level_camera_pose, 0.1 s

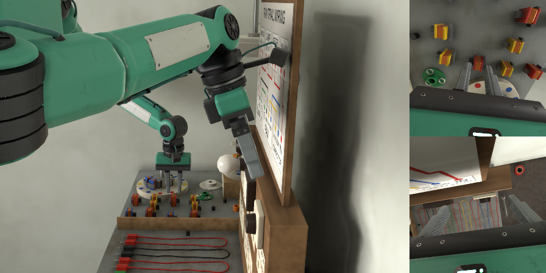R 79 244 680, 35 94 0, -1 0 -100, 110. L -97 592 1328, 0 100 0, -100 0 2, 25. Base. Camera 653, 0 30 96, 100 -1 0
R520561420535594500499500400110 L476648582500600500400500502025 B500500500

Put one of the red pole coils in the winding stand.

L476649583500600500400500502025
